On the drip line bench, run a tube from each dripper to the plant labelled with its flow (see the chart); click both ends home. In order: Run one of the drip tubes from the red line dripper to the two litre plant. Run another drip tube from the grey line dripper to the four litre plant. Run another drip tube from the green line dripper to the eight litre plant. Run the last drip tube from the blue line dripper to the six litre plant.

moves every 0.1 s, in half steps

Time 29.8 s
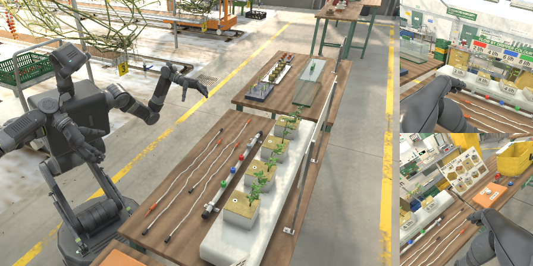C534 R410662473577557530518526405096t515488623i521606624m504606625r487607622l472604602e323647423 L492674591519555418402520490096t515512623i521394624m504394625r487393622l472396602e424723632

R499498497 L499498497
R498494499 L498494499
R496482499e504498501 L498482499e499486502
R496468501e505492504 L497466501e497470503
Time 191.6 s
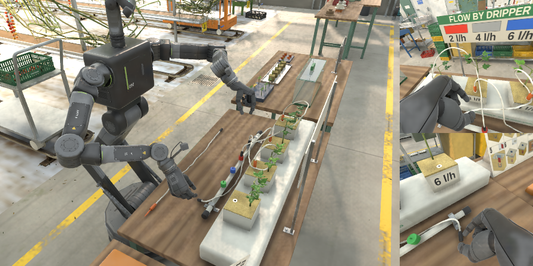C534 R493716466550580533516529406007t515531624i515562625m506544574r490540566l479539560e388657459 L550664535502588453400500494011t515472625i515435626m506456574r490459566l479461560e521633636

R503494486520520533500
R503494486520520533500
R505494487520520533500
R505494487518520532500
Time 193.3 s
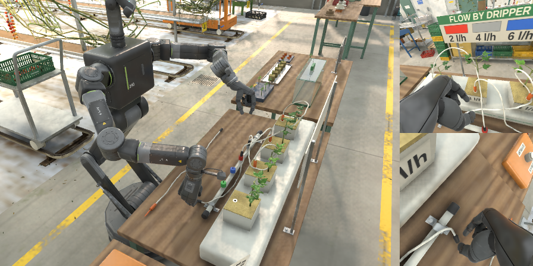C534 R496720461515584553455553428007t515531625i515562625m506544574r490540566l479539560e422656467 L550664536502588453400500494011t515472625i515435626m506456574r490459566l479461560e521632636

hold
hold
R502500501499502502500t500501500i500499500
R506504500501502503500
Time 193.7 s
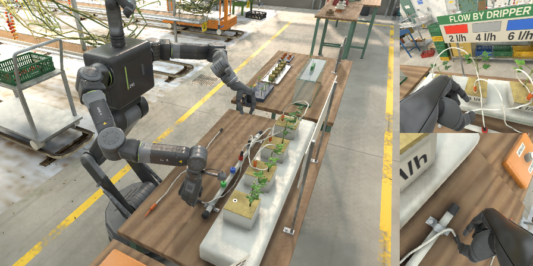C534 R496720461515584553454553429006t515531625i516562625m506544574r490540566l479539560e423656467 L550664536502588453400500494011t515472625i515435626m506456574r490459566l479461560e521633636

R511510500502504505500
R515514499502504505500
R516514497502504505500
R516512497501504504500
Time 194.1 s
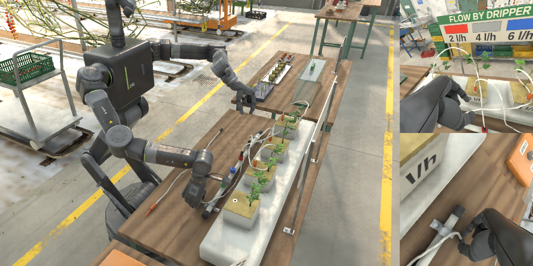C534 R500723460513583554451553431006t515532625i516561625m506544574r490540566l479539560e428657471 L550664536502588453400500494011t515472625i515435626m506456574r490459566l479461560e521633636

R509508499501504504500
R504504501
hold
hold
hold
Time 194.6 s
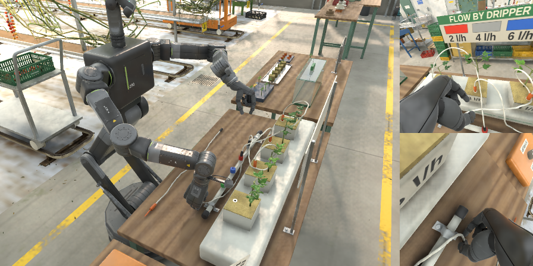C534 R501724460513583554449552432006t515532625i516561625m506544574r490540566l479539560e432656473 L550664536502588453400500494011t515472625i515435626m506456574r490459566l479461560e521632636

hold
Rt499503500i500497500
Rt499505500i500495500
Rt500505500
Rt500505500i501495500
Rt500505500i500495500
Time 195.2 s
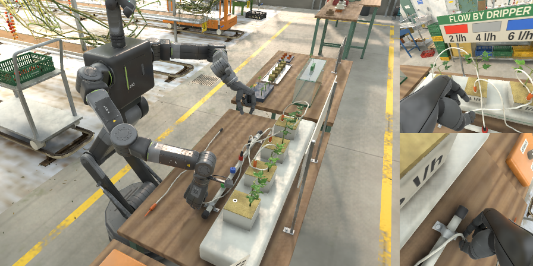C534 R501724460513583554449552432000t515537625i516557626m506544574r490540566l479539560e432656473 L550664536502588453400500494011t515472625i515435626m506456574r490459566l479461560e521633636

hold
Rt501507498i501493498
Rt501512496i502488496m500500497r500500497l500500497
Rl501500497
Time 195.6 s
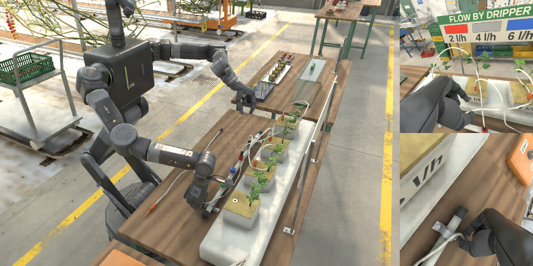C534 R501724460513583554449552432000t515538625i516555626m506544574r490540565l479539559e432656473 L550664536502588453400500494011t515472625i515435626m506456574r490459566l479461560e521633636

Rm500500497r500500497
Rm500500497r500500497l501501498
Rt501512496i502489496m500500497r500500497l500500498
Rm500500497l500500498
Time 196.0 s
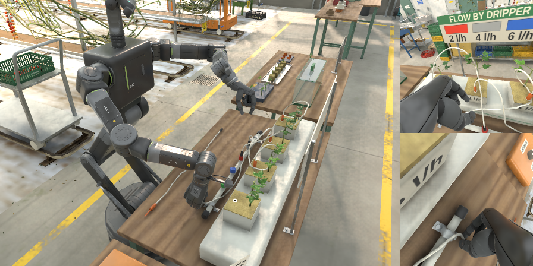C534 R501724460513583554449552432000t515538625i516554626m506544569r490540561l479540555e432656473 L550664536502588453400500494011t515472625i515435626m506456574r490459566l479461560e521633636

Rt501513496i502488496m500500497r500500497l500500498
R497494501t501512496i502489496m500500497l500501498
R497488501m500500497r500501497l500501498
R495478502t501511497i502490497m500500497l500501498
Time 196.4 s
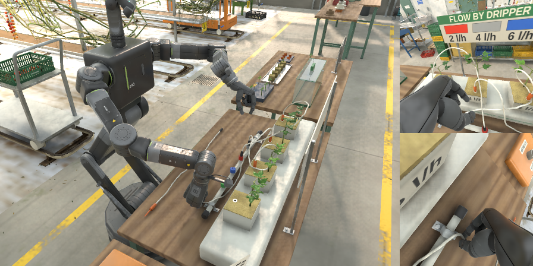C534 R500723460513583554449552432000t515538625i517554626m507544565r490540558l479541553e432656473 L550664536502588453400500494011t515472625i515435626m506456574r490459566l479461560e521633636

R494468504499498497500i501490497m500501498
R494458506496496492500r499502499e473484475
R493448508492492487500
R492440510488486481500
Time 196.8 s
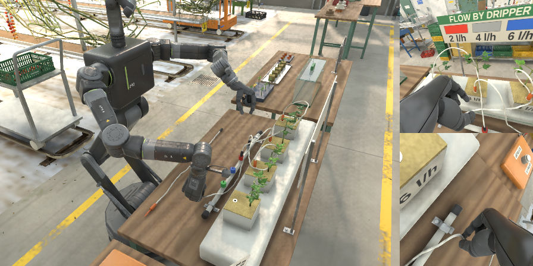C534 R500715461516584551455552428000t515538625i516554626m506545564r490542557l478541552e426654468 L550664536502588453400500494011t515472625i515435626m506456574r490459566l479461560e521632636

R493436513483482475500
R493434513480480472500
R493434513480480472500t501512496
R497436514481478470500i502489496
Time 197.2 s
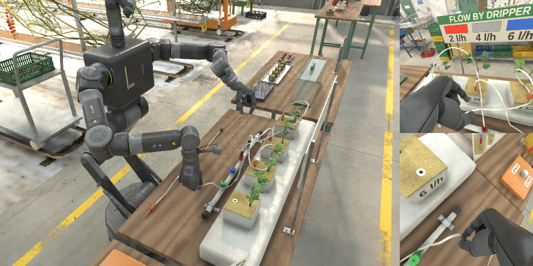C534 R499703463526587543475549416000t515538625i516554626m506545564r490542557l478541552e415651462 L550664536502588453400500494011t515472625i515435626m506456574r490459566l479461560e521632636

R502438518481478470500
R507442522479478469500
R515446524479478469500
R520450528479478469500
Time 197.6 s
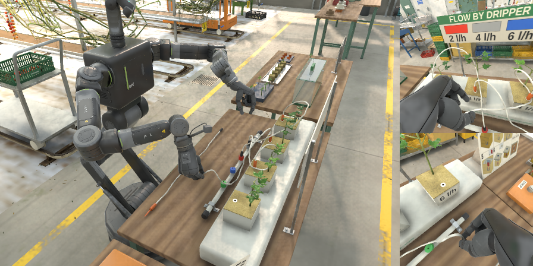C534 R502692466538586535498539408000t515538625i516554626m506545564r490542557l478541552e407649458 L550664535502588453400500494011t515472625i515435626m506456574r490459566l479461560e521632636

R527452531481480470500e485492495
R530456534481480470500e492494497
R533456533479478469500e494498498
R533468533479478469500t500510497i501491497e496508501
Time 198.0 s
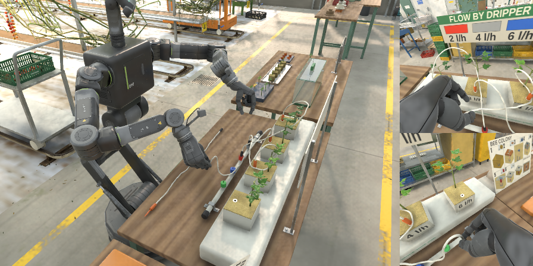C534 R508683472551581530518524405000t515538625i516554626m506545564r490542557l478541552e405648458 L550664536502588453400500494011t515472625i515435626m506456574r490459566l479461560e520632636

R537486532479478469500t500508498i501493498m500500501r500500501l500500501e501516504
R542514532481480470500t500509498i501492498m500499502r500500502
R546540531482482472500m500499503l501499502
R542556525487486478500t501510497i502491497
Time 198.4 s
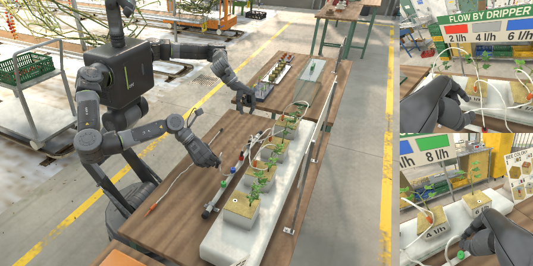C534 R517687478562574528534507406000t515537626i516554626m506544566r490542559l478541553e405653459 L550664536502588453400500494011t515472625i515435626m506456574r490459566l479461560e521633636

R534564523489488483500t501512496i502490496m500501500l501500500
R524562515493492489500t501513496i502488496m500501498r500500499
R514556509496496492500t501514496i502487496r500500498l500501498e507528515
R507546505m500500498r500501498
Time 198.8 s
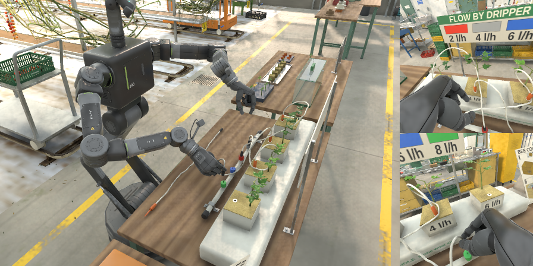C534 R522699481565571528539500408000t515538626i517553626m507545565r490542558l478541552e407661463 L550664535502588453400500494011t515472625i515435626m506456574r490459566l479461560e521632636

R503536503m500500498r500501498
R501528503t501512496i501490497
R501516503t500510497i500492498m500500501r500499500
R500506500t500509497i500493498m500499502r500499502l501500501
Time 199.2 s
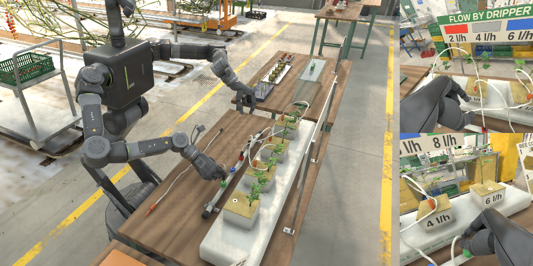C534 R523704481565570528539500408000t515538626i516554626m507545564r490542557l478541552e407664465 L550664536502588453400500494011t515472625i515435626m506456574r490459566l479461560e521632636

Rm500499503l501499502
Rm500499503r500500502
Rr500500502l500499502
hold
R499498502
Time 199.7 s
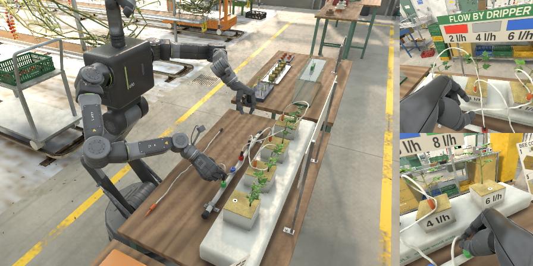C534 R523704481565570528539500408000t515538626i516553626m506544567r490542560l478540554e407664465 L550664536502588453400500494011t515472625i515435626m506456574r490459566l479461560e520632636

R499502504
R500508506
R500512506
R499514504
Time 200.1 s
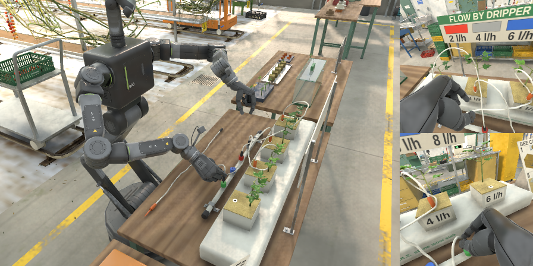C534 R523706481565570528539500408000t515538626i516553626m506544567r490542560l478540554e408665465 L550664536502588453400500494011t515472625i515435626m506456574r490459566l479461560e520632636

R499514504
R499512502
Rt501510497i501492498
Rt501512497i502491497
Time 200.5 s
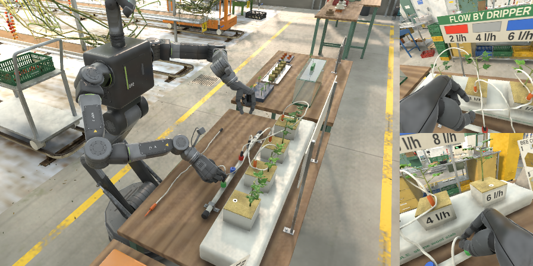C534 R523707482566570528539500408000t515537626i516553626m506544567r490542560l478540554e408666466 L550664536502588453400500494011t515472625i515435626m506456574r490459566l479461560e520632636

R497510501t501513496i502490497m500501499r500500499l500501499
Rt501514496i502490497m500501498r500500498l500501498
R496508501t500515495i501489496m500500497r500501497
Rt500516495i501487496m500500497l500501498
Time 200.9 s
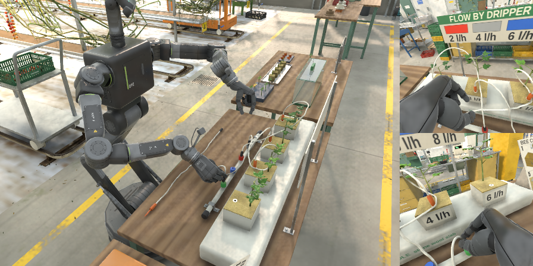C534 R523708482566570528539500408000t515538626i517553626m506544565r490542558l478541553e408666466 L550664536502588453400500494011t515472625i515435626m506456574r490459566l479461560e520633636

Rr500501498
hold
Rt501516495m500501499
R497506501
R496502501
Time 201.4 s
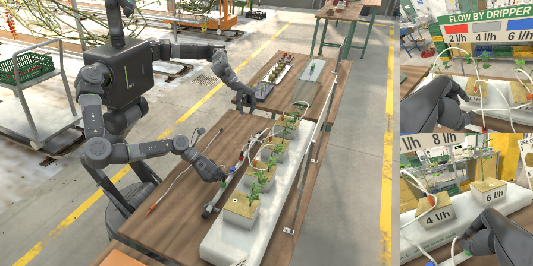C534 R523707482566570528539500408000t515538626i516552626m506545563r490543556l478542552e408666466 L550664536502588453400500494011t515472625i515435626m506456574r490459566l479461560e520633636

R496498501
R497496501
R497494501
Rt501513496i502491497
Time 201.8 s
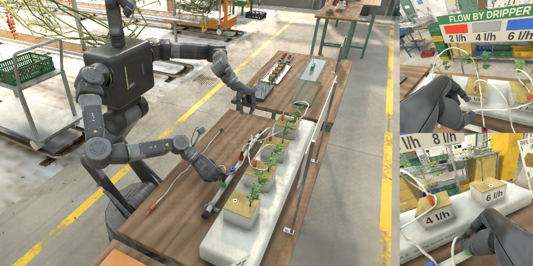C534 R523707481565570528539500408000t515538626i516552626m506545563r490543556l478542552e408666466 L550664535502588453400500494011t515472625i515435626m506456574r490459566l479461560e521632636

Rt501511497i501492498m500499501
Rt501510497i501493498m500499503r500499502l501499501
Rl501499502
R499498502m500500503r500499503
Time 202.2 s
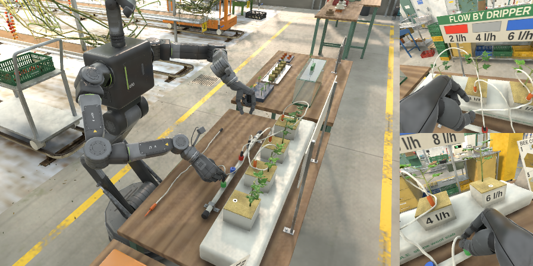C534 R523707481565570528539500408000t515538626i516553626m506544565r490542558l478541553e407666466 L550664536502588453400500494011t515472625i515435626m506456574r490459566l479461560e521632636

Rm500500502l501499502
R501498503
R501500503
R501504503
R501508503
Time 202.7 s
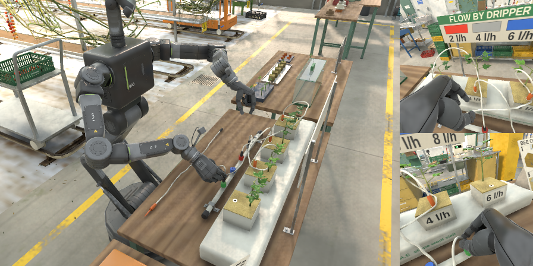C534 R523707482565570528539500408000t515538626i516553626m506544567r490542560l479540554e408666466 L550664536502588453400500494011t515472625i515435626m506456574r490459566l479461560e520632636

R499508502
R497508501t501511497i501492497
R497508501t501512496i502491497
Rt501513496i502489496m500500499r500500499l500501499
